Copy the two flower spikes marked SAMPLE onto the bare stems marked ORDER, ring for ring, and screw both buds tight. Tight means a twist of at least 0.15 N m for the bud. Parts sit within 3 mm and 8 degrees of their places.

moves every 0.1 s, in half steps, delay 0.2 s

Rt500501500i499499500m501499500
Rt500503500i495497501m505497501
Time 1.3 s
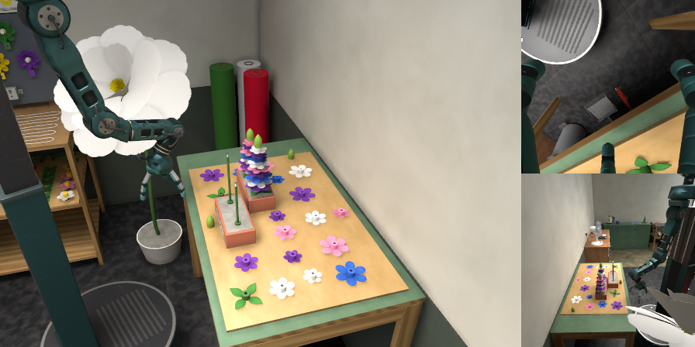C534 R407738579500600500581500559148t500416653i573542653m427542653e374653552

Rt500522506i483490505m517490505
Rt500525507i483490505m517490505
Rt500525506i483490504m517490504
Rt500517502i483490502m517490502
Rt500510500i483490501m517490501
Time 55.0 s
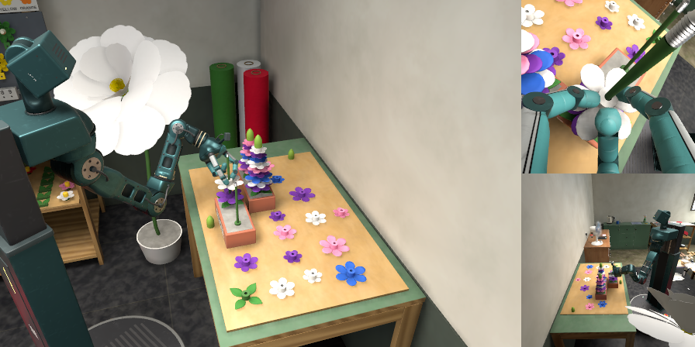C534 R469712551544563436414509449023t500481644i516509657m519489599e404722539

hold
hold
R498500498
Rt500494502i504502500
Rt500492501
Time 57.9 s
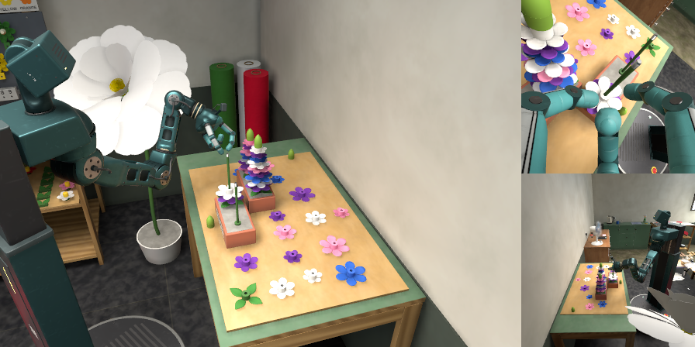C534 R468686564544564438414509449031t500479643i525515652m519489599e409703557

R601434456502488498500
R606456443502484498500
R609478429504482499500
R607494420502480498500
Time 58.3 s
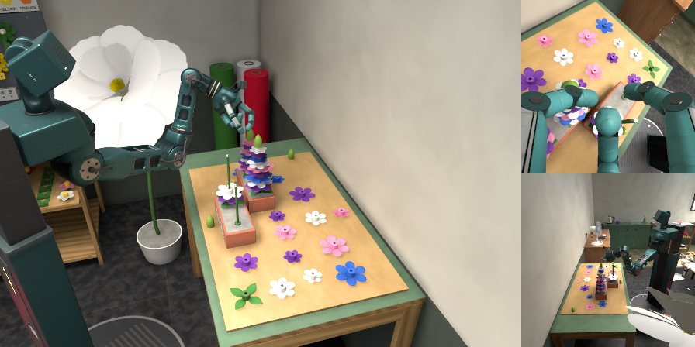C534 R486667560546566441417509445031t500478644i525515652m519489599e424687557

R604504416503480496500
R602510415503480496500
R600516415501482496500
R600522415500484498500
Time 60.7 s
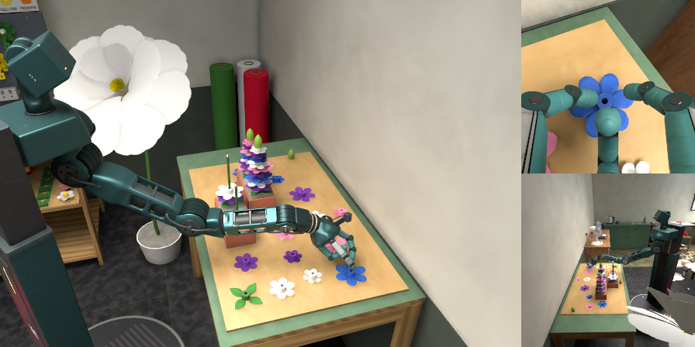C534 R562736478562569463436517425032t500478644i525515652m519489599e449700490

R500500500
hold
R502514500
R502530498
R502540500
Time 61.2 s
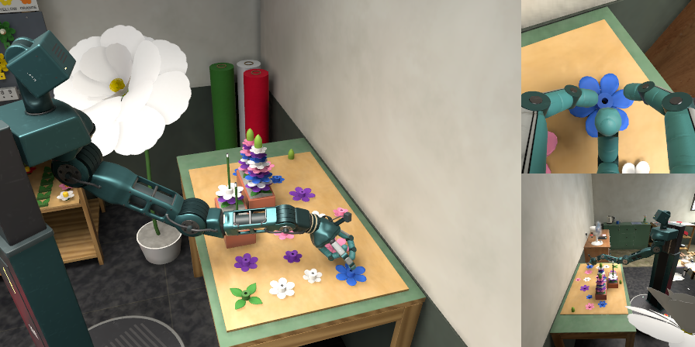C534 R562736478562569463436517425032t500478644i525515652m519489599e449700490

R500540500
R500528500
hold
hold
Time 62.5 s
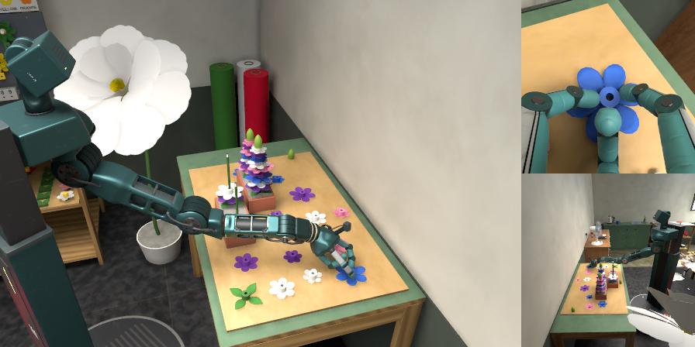C534 R562744478562569463436517425026t500480644i520512655m519489599e450698489

hold
Rt500500499i495497500
Rt500499499i494497499
hold
Rt500500499
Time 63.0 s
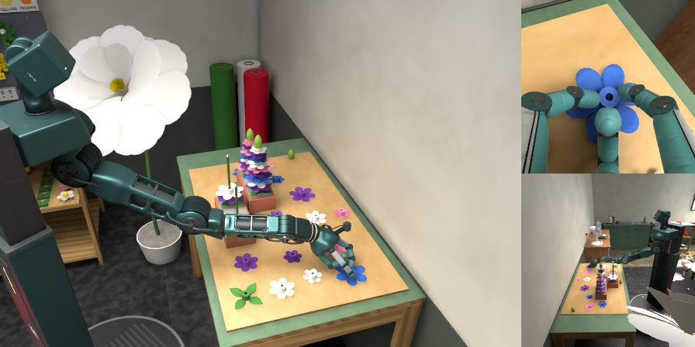C534 R562744478562569463436517425025t500480644i519511657m519489599e450698489

Rt500502498
R500502502
hold
hold
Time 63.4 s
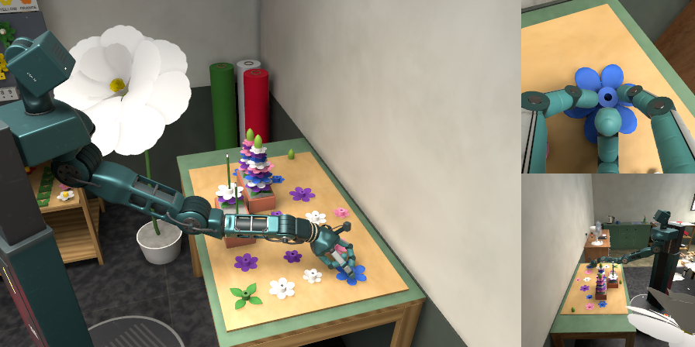C534 R562744478562569463436517425025t500479643i517510657m519489599e450698489

R500498502
R502492502e502488500
R502480502e502476500
R500466500e500464500
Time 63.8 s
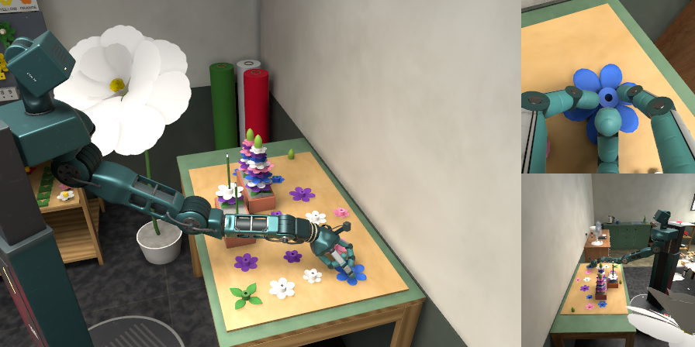C534 R562744478562569463436517425024t500480642i517510657m519489599e450698490

R498456498e498460500
R498448498e498458500
R500444500e498460500
R500450500e498460502
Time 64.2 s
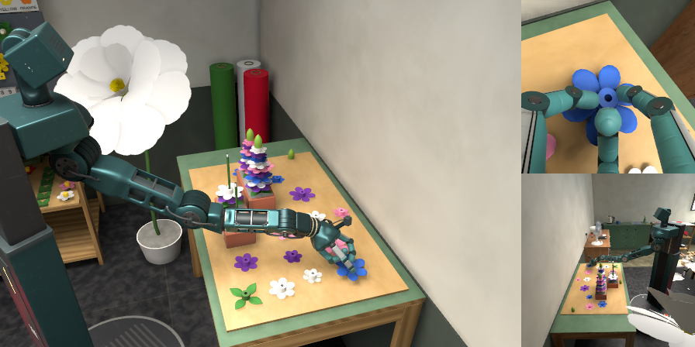C534 R562738478562569463436517425024t500480642i517510657m519489599e450692490

R500456500e500458500
R500458500e500458500
R500458500e500460500
R500462500e500460500
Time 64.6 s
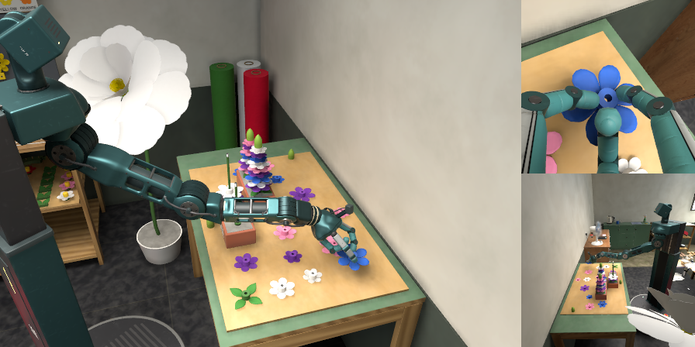C534 R562727478562569463436517425024t500480642i517510657m519489599e450683490

R500462500e500460500
R500462500e500460500
R500460500e500460502
R498460502e500460502
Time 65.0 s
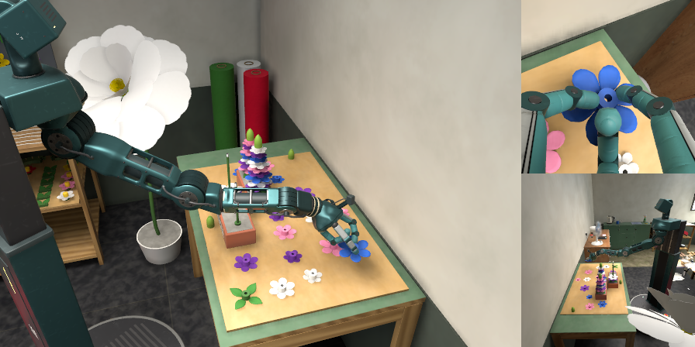C534 R562720478562569463436517425024t500480642i517510657m519489599e450675490

R500456502e500458502
R500460500e500458500
R500460500e500460500
R500460500e500460500
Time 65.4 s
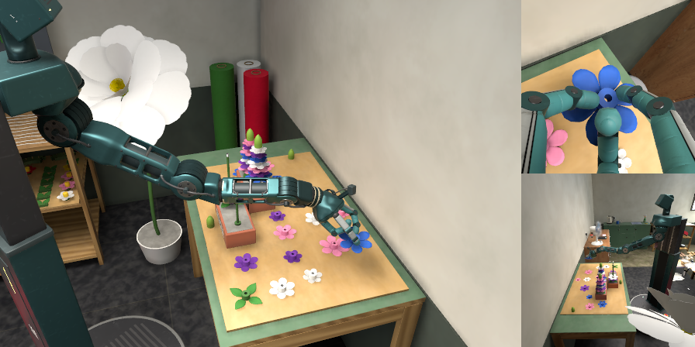C534 R562711478562569463436517425024t500480642i517510657m519489599e450666490

R500458500e500460500
R498460500e500460500
R498458500e500458500
R500458500e500456500
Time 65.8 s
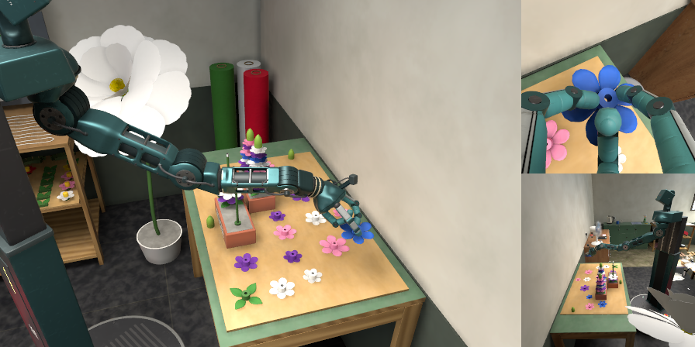C534 R562703478562569463436517425024t500480642i517510657m519489599e450658490

R500464500e502456500
R500474500e502456500
R500484500e502472500
Re500490500
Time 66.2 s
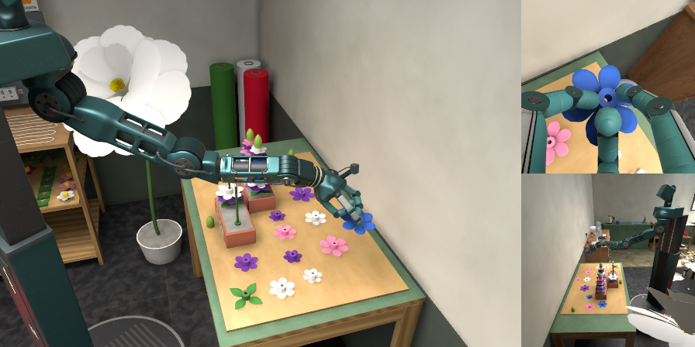C534 R562694478562569463436517425024t500480642i517510657m519489599e450649490

hold
hold
R487492522
R472486545500498500500
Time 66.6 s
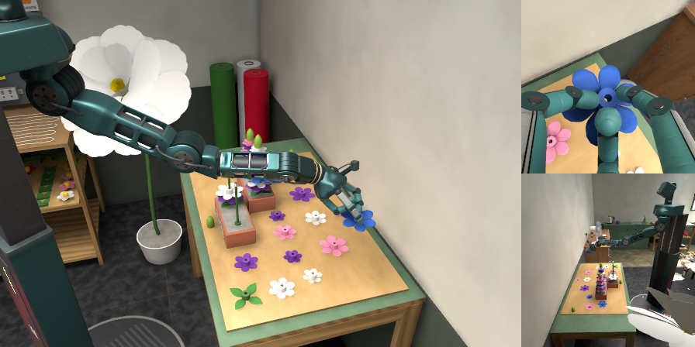C534 R562692478562569463436517425024t500480642i517510657m519489599e450645490

R450480565
R435470576498498500500
R421466586498496500500
R412462590498496498500
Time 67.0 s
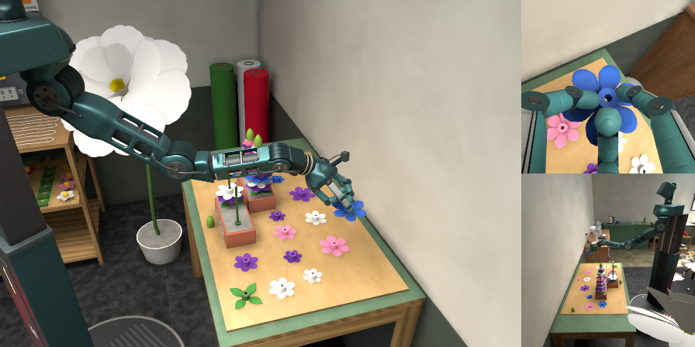C534 R557690486563569464437517424024t500480642i517510657m519489599e444655494

R403464590498494500500
R399464591498492500500
R396464586498492500500
R393466582
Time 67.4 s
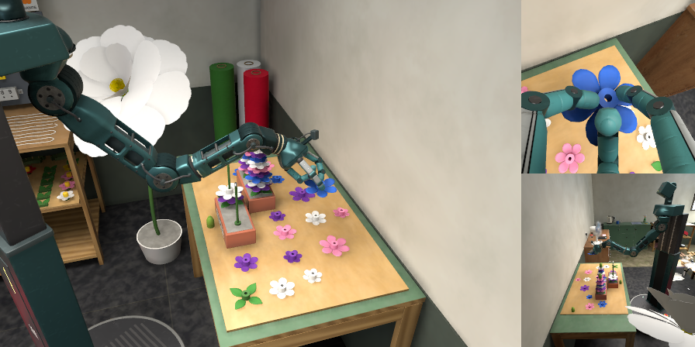C534 R536682506565568466440517421024t500480642i517510657m519489599e430669501

R390468577500496500500
R386470574
R383472571500496500500
R383476571500492498500
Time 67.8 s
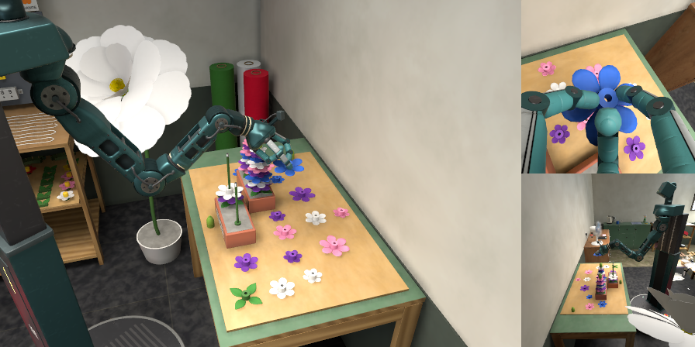C534 R514675523566568468444517419024t500480642i517510657m519489599e417677508

R383482571500486498500
R383488571500482500500
R389500569500476500500
R399514563500474500500
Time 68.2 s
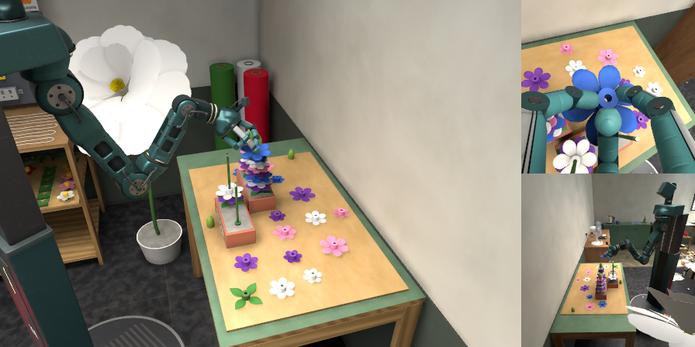C534 R489670537570567473450519416024t500480642i517510657m519489599e404682512

R425528546500478500500
R453534529500484500500
R481526514
R495512505500496500500
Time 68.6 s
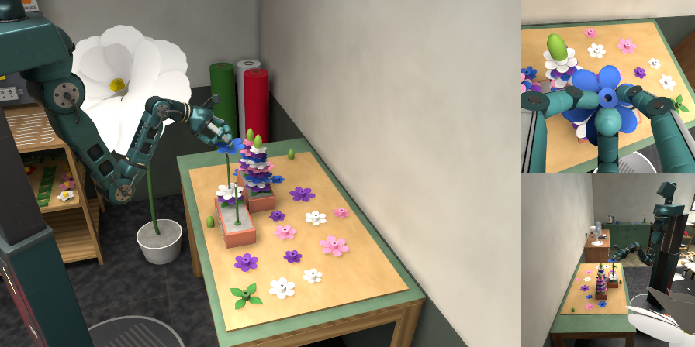C534 R471674548573566484464519409024t500480642i517510657m519489599e391686509

hold
hold
R500500500
hold
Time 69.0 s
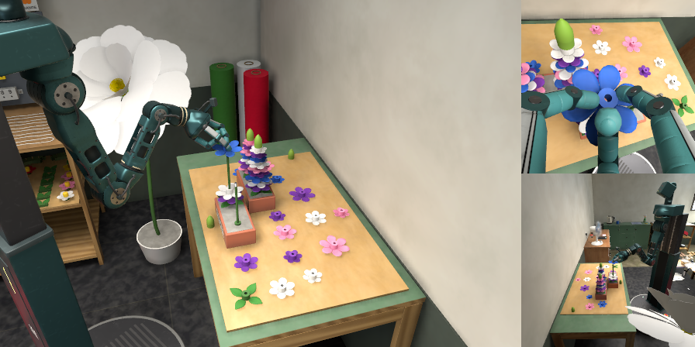C534 R469676550574566487466519408024t500480642i517510657m519489599e387687506

R500502500498500502500
R500506498491500502500
R501508496487500503500
R500508498
R500508500
R500510500
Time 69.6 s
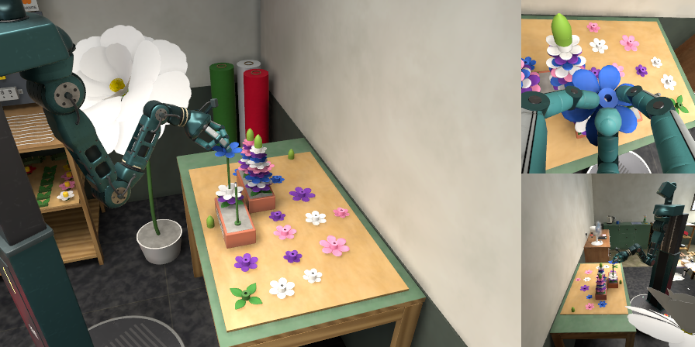C534 R469677549573566483466514407024t500480642i517510657m519489599e388687507

R500510500
R500512500
R500512500
hold
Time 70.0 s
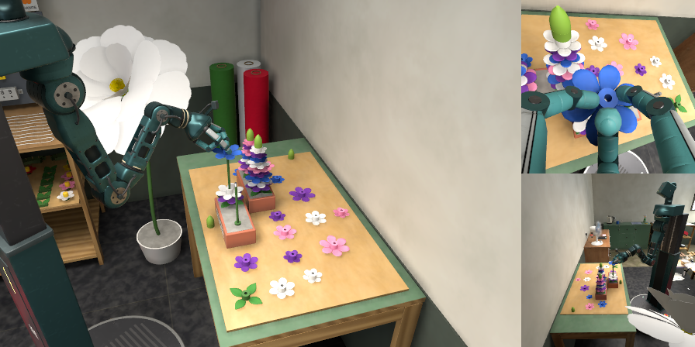C534 R469679549572567482466512407024t500480642i517510657m519489599e387687507

hold
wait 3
R500498500
hold
hold
